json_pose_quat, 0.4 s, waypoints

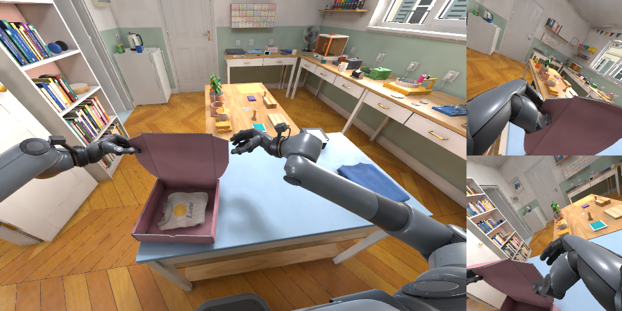R 540 -81 240, 12 90 -41, 99 -16 -6, 43, tips 17 17 123, 26 77 125, 6 77 124, -15 77 121. L 599 261 220, 2 -91 -41, -100 -2 0, 0, tips 17 -38 123, 24 -53 125, 6 -53 125, -13 -53 121. Base. Head -9 43. Camera 132 -12 579, 72 -11 -68, -15 -99 0
{"right": {"position": [0.540, -0.081, 0.240], "rotation": [0.370, -0.650, -0.531, -0.397], "gripper": 0.043, "thumb": [0.017, 0.017, 0.123], "index": [0.026, 0.077, 0.125], "middle": [0.006, 0.077, 0.124], "ring": [-0.015, 0.077, 0.121]}, "left": {"position": [0.599, 0.261, 0.220], "rotation": [0.382, 0.600, -0.586, 0.387], "gripper": 0.000, "thumb": [0.017, -0.038, 0.123], "index": [0.024, -0.053, 0.125], "middle": [0.006, -0.053, 0.125], "ring": [-0.013, -0.053, 0.121]}, "base": [0.000, 0.000, 0.000], "head": [-0.150, 0.750]}

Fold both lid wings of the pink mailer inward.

{"right": {"position": [0.544, -0.064, 0.230], "rotation": [0.369, -0.651, -0.532, -0.397], "gripper": 0.044, "index": [0.026, 0.077, 0.124], "ring": [-0.016, 0.077, 0.121]}, "left": {"rotation": [0.382, 0.601, -0.586, 0.387], "thumb": [0.019, -0.050, 0.119], "index": [0.024, -0.047, 0.123], "middle": [0.006, -0.051, 0.125], "ring": [-0.012, -0.048, 0.119]}, "head": [-0.152, 0.750]}
